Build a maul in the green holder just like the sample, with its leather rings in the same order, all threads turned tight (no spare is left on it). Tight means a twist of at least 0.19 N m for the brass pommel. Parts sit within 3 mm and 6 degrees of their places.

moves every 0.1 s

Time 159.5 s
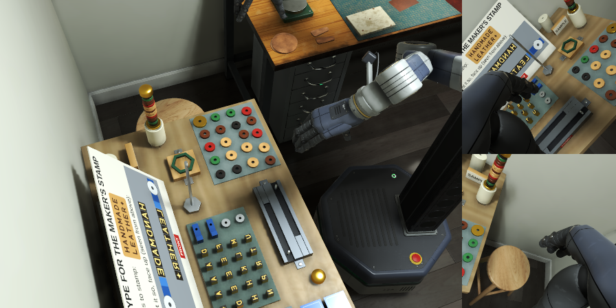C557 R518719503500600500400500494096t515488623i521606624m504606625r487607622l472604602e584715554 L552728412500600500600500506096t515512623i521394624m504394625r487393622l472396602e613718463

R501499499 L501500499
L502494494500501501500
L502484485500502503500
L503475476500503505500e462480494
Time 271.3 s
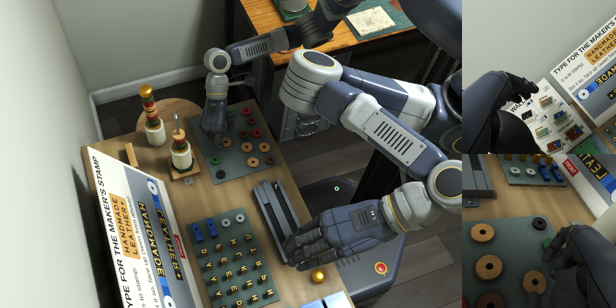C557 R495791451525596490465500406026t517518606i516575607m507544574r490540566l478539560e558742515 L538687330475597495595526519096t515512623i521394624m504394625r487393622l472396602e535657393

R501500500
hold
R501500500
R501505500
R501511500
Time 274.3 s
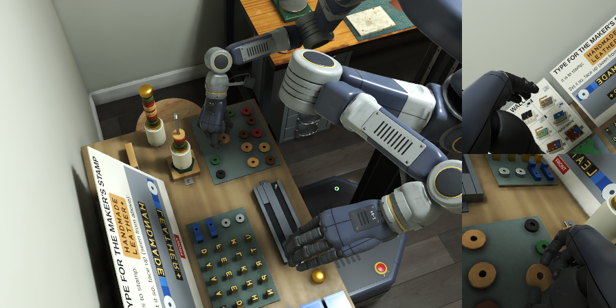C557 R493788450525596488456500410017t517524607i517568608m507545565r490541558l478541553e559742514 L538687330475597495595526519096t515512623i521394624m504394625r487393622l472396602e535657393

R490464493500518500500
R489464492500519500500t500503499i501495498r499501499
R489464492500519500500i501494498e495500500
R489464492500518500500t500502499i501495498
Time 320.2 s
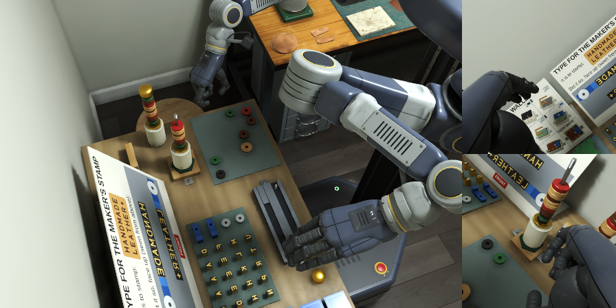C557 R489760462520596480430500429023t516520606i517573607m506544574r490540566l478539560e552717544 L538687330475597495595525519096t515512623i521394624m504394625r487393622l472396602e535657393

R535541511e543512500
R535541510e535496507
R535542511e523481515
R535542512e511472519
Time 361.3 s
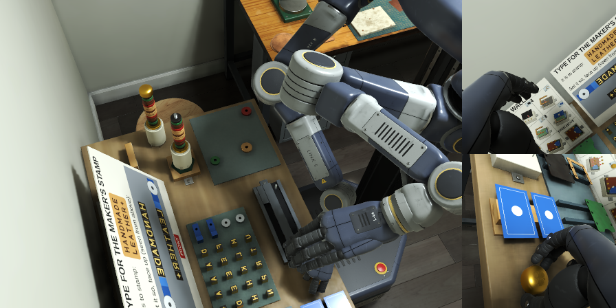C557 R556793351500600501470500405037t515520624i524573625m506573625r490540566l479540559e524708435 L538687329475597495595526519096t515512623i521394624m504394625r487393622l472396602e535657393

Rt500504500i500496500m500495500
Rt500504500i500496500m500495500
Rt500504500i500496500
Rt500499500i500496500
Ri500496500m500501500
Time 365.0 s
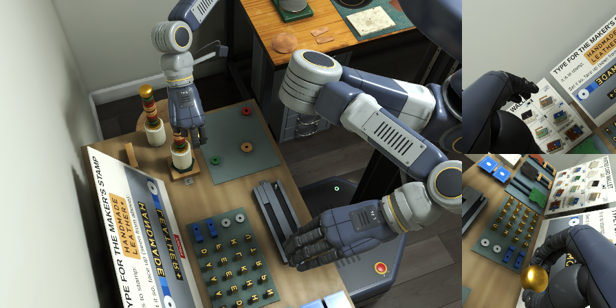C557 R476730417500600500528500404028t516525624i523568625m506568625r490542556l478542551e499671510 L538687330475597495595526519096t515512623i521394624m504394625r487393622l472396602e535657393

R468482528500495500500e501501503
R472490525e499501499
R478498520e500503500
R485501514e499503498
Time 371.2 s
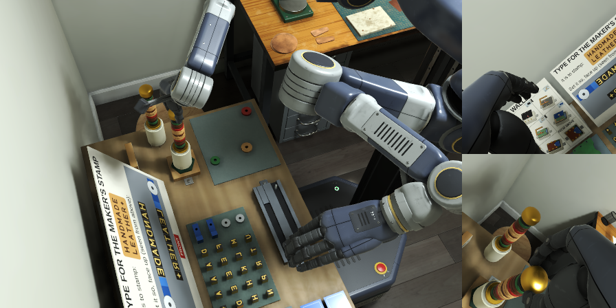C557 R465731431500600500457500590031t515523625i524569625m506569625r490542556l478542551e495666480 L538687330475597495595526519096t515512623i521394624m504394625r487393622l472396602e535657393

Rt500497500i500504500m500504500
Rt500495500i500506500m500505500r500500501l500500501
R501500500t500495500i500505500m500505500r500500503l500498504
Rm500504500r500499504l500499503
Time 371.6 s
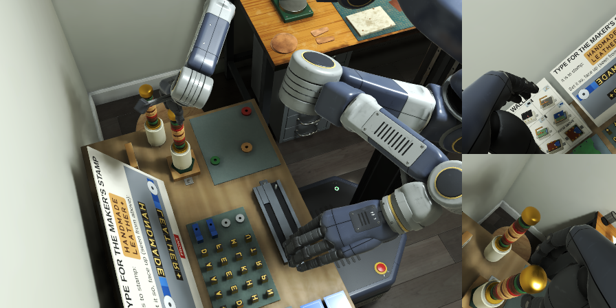C557 R465731431500600500457500590042t515518625i524575625m506575625r490542558l478540553e495666480 L538687330475597495595526519096t515512623i521394624m504394625r487393622l472396602e535657393

Rm500502500r500499507l501498505
Rl500500503
R501499501500495501500r500499504l500500503e501492501
R501499501500481500500r500500502l500500502e503479509
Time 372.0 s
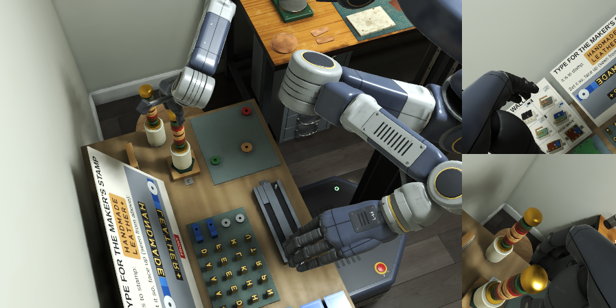C557 R465731431500600500451500587044t515517625i524576625m506576625r490540565l478540557e495664480 L538687330475597495595526519096t515512623i521394624m504394625r487393622l472396602e535657393

R501499501500466500500r500500502
R502499501499454500500
R502499501499447500500l501500501
R501499501500444500500e510493549
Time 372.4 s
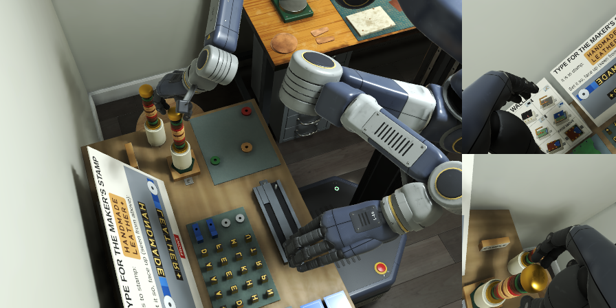C557 R465731431500600500406500534044t515517625i524576625m506576625r490540566l479540559e497658495 L538687330475597495595526519096t515512623i521394624m504394625r487393622l472396602e535657393

R501499500500445500500
R502499500499449500500e516499546
R502499500499453500500
R501499500499458500500
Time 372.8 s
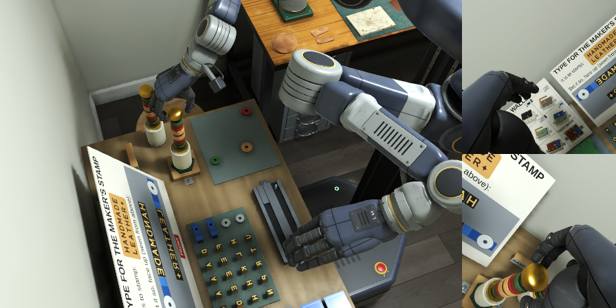C557 R465731431500600501408501460044t515517625i524576625m506576625r490540566l479540559e503657514 L538687330475597495595526519096t515512623i521394624m504394625r487393622l472396602e535657393

R500499500499463500500
R500499500499466500500e508508517
R500499500499467500500
R500499500499467500500
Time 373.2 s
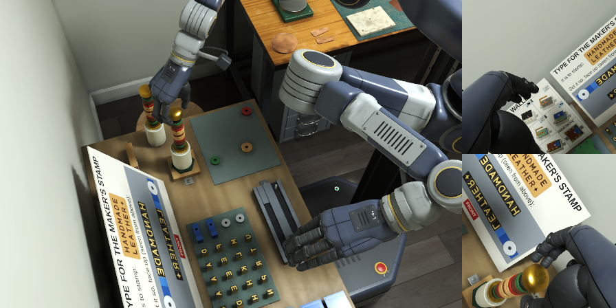C557 R465731431500600501440501420044t515517625i524576625m506576625r490540566l479540559e507661523 L538687330475597495595526519096t515512623i521394624m504394625r487393622l472396602e535657393

R500499499499468500500
R501499499500467501500e497549501 Le500501500
R501499500500462501500e494564489
R501500501500456500500e491554477
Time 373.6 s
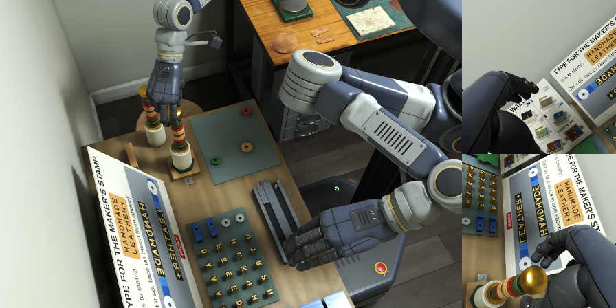C557 R465731431500600500490500401044t515517625i524576625m506576625r490540566l479540559e506681524 L538687330475597495595526519096t515512623i521394624m504394625r487393622l472396602e535657393

R502501501501451500500
R502500500501446500500
R502499499500449500500
R502498498500456500500e482484455
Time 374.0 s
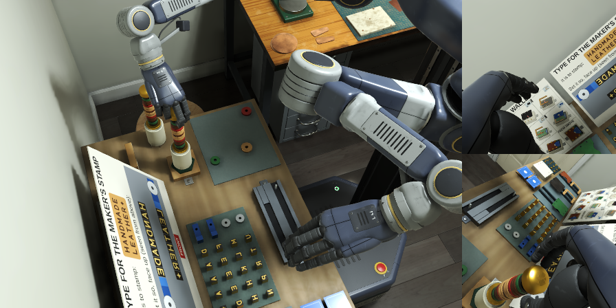C557 R465731431501600499561499420044t515517625i524576625m506576625r490540566l479540559e499688507 L538687330475597495595526519096t515512623i521394624m504394625r487393622l472396602e535657393

R501498499501470501500t500506500i500495500m500495500
R501498500501487501500
R501499501500497500500i500495500m500495500
Rt501500500i500495500m500495500
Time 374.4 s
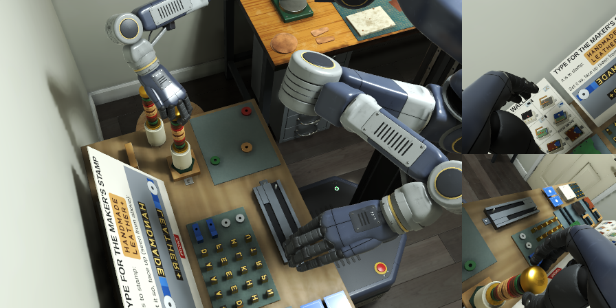C557 R465731431501600499575499434034t514522625i524571625m506571625r490540566l479540559e497684499 L538687330475597495595526519096t515512623i521394624m504394625r487393622l472396602e535657393

Rt501499500i500495500m500495500
R502500500i500495500m500495500
Ri500497500m500500499
Rt500507499m500498499r500500499
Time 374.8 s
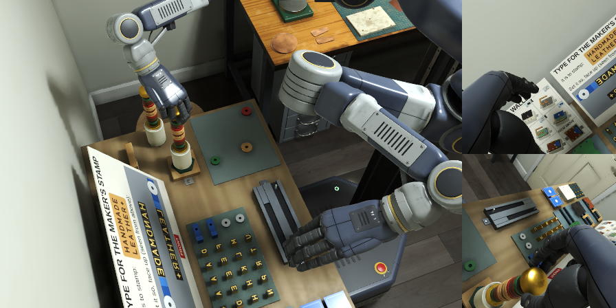C557 R465731431500600500575499434032t515520625i524566626m506568625r490540566l479540559e497684499 L538687330475597495595526519096t515512623i521394624m504394625r487393622l472396602e535657393

Rt501513498i499497499m500496499r500500497l500500498
Rt501514497i499495498m500494498
R501500500500508501500t501510498i499495498m500495498r500500497l500500497
R501500500500521501500t501510498i499494498m500494498r500500497
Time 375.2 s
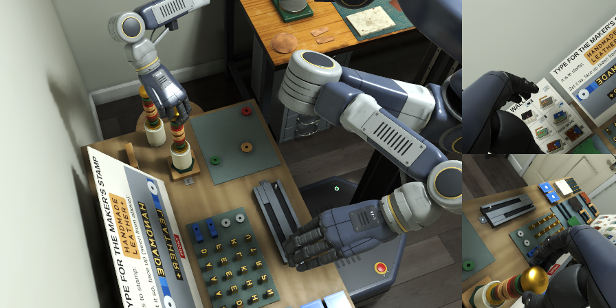C557 R465731431500600500568500427029t515523624i524567625m506567625r490540563l479540556e497684501 L538687330475597495595526519096t515512623i521394624m504394625r487393622l472396602e535657393

R501500501500534500500i499494499l501500498e511505533
R501500501500544500500r500500497l501501498
R501499501500549500500e517500539
R501500500500549500500t502513497m499493498r499500497l500500498
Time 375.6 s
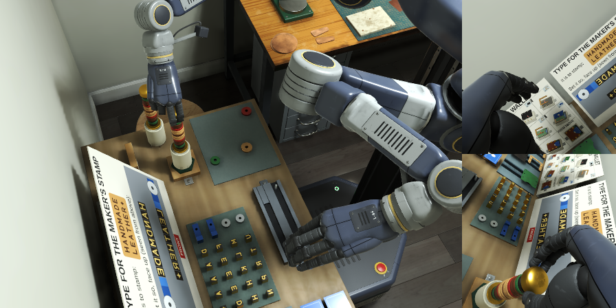C557 R465731431500600501509501400029t515523624i524566625m507567625r491540560l479541554e503686517 L538687330475597495595526519096t515512623i521394624m504394625r487393622l472396602e535657393

R501500500500546500500t502515497i499493498m499492498l500500498e513486526
R501500500500542500500r500501497l500500498
R501500500500539501500r500501498l500501498
R502500500500537501500
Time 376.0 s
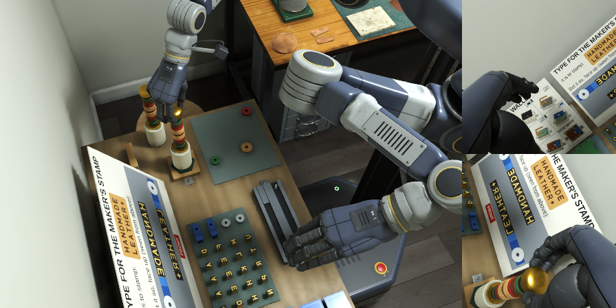C557 R465731431500600501450500414028t515523624i524566625m506567625r490541557l479541552e507678526 L538687330475597495595526519096t515512623i521394624m504394625r487393622l472396602e535657393

R502500500500537500500e496487497
R501500500500538500500r500502499
R501500500500542500500
R501500500500545500500e484492473
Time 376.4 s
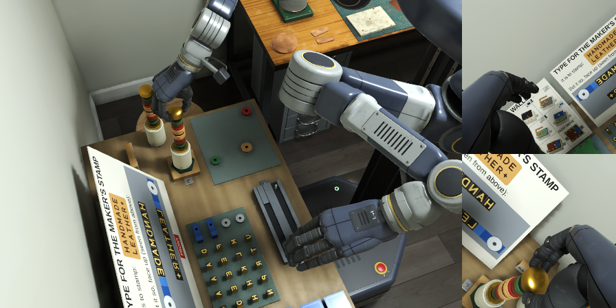C557 R465731431500600500410500457028t515523624i524566625m506567625r490543556l479541551e505674522 L538687330475597495595526519096t515512623i521394624m504394625r487393622l472396602e535658393

R501500500500547500500
R501500500500550500500
R501500499500551500500e481503450
R501500499500551499500
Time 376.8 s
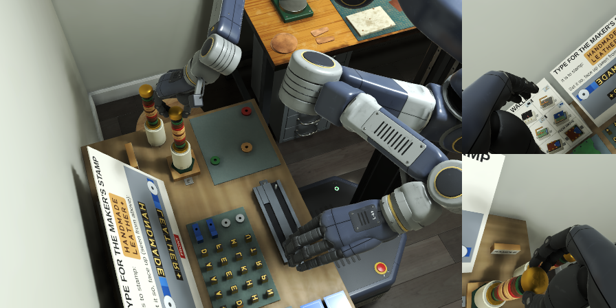C557 R464731431499600499404500529028t515523624i524566625m506567625r490543556l479541551e497673505 L538687330475597495595526519096t515512623i521394624m504394625r487393622l472396602e535657393

R502501500501551499500e489502450
R503501500501550499500e493486451 Le501502501
R503500500501544499500e498474458
R502500500500536499500e501477466
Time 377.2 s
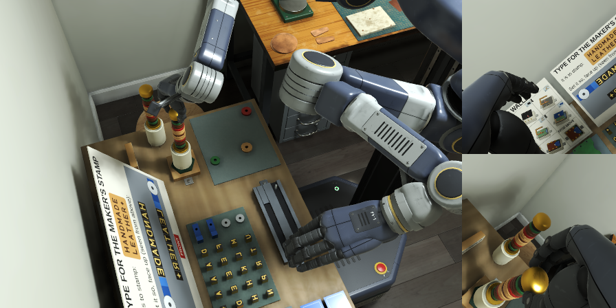C557 R465731431500600500445500584028t515523624i524566625m506567625r490543556l479541551e495668485 L538687330475597495595526519096t515512623i521394624m504394625r487393622l472396602e535657393

R502500500500523500500t502513497l500501500
Rt502511498i499496499m500494498e501496492
hold
Rt502512498i499495499
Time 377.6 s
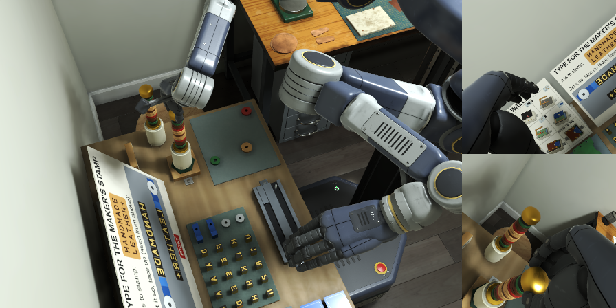C557 R465731431499600500457500590029t515523624i523566625m506567625r490543556l478542551e495665480 L538687330475597495595526519096t515512623i521394624m504394625r487393622l472396602e535657393

R501500500t501509498i500496499m500495498
Rt500504499i500498499m500498499
Rt500499500i500501500m500501500
Rt500498500i500502500m500502500
Rt500497500i500503500m500503500
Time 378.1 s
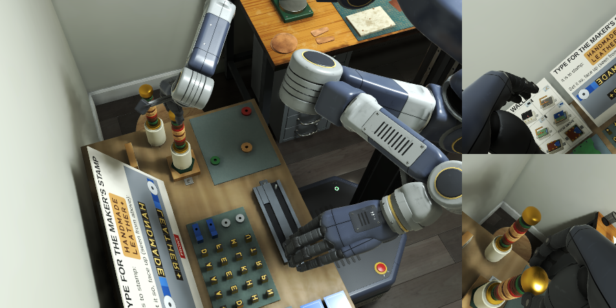C557 R465731431500600500457500590032t515521624i524568625m506569625r490543556l478542551e495665480 L538687330475597495595526519096t515512623i521394624m504394625r487393622l472396602e535657393

Rt500496500i500504500m500504500
Rt500496500i500508500m500507500r500500503l501498502
Rt500498500r500499504l500499503
Rr500498507l501498505
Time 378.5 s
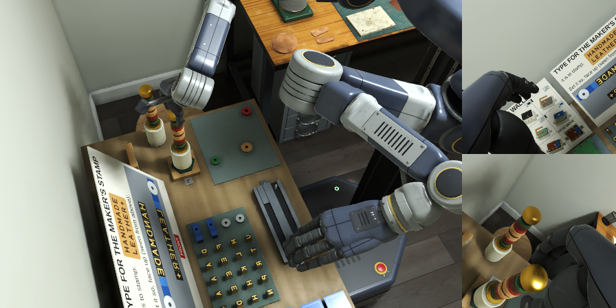C557 R465732431500600500457500590043t515517624i524576625m506576625r490542559l478541553e495665480 L538687330475597495595526519096t515512623i521394624m504394625r487393622l472396602e535657393

Ri500501500l500499504
R501499501500499500500r499500503
R501499501500487500500r500500502l500500502e502486506
R501499500500472500500r500500502e503479515
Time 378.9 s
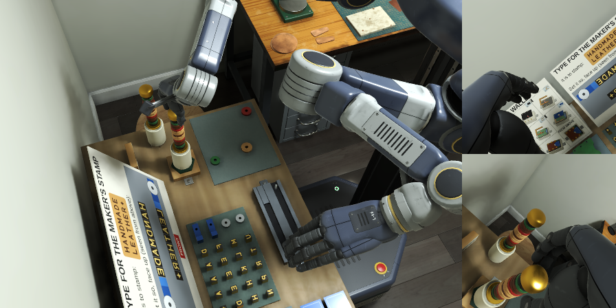C557 R465731431500600500444500583044t515517624i524576625m506576625r490541564l478540557e495662481 L538687330475597495595526519096t515512623i521394624m504394625r487393622l472396602e535657393

R501499501500458500500l500500502
R501499501500449500500r500500502
R501499501499445500500r500499501
R501499501499444500500l501499501e513495552
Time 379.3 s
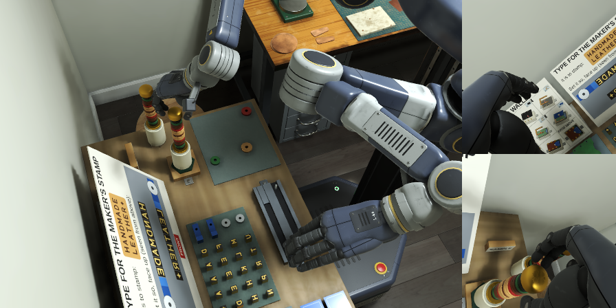C557 R465731431500600500402500521044t515517624i524576625m506576625r490540566l478540559e498657497 L538687330475597495595526519096t515512623i521394624m504394625r487393622l472396602e535657393

R501499501500447500500
R502499500500452500500
R501499499499456500500
R501499500499461500500
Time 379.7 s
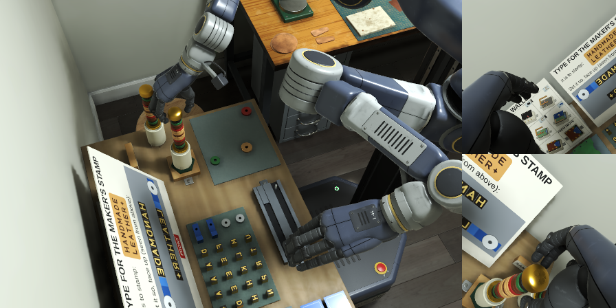C557 R465732431500600501412501452044t515517624i524576625m506576625r490540566l479539560e504658516 L538687330475597495595526519096t515512623i521394624m504394625r487393622l472396602e535657393

R500499501499465500500
R500499500499466500500
R500499500499467500500
R500499500499467500500
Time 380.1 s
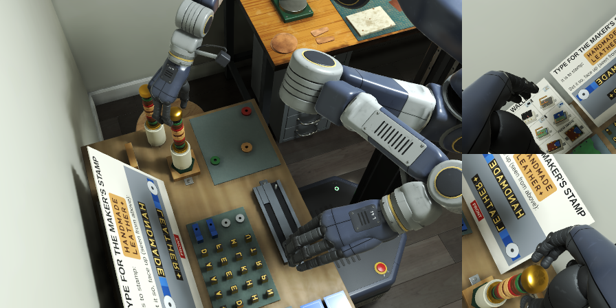C557 R465731431500600500446500416044t515517624i524576625m506576625r490540566l479539560e507664524 L538687330475597495595526519096t515512623i521394624m504394625r487393622l472396602e535657393

R501499500500466500500e498543503
R502499499500463500500e496556494
R502500500500457500500
R501501500500452500500
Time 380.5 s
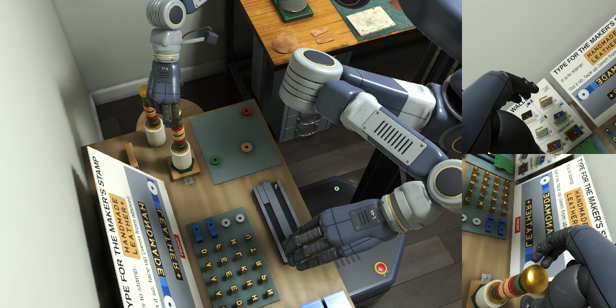C557 R465731431501600500503500400044t515517624i524576625m506576625r490540566l479539560e505683522 L538687330475597495595526519096t515512623i521394624m504394625r487393622l472396602e535657393

R501500500500448501500
R502499499500447501500
R502499499500454500500e482492453
R501499499500465500500t500505500i500495500m500495500
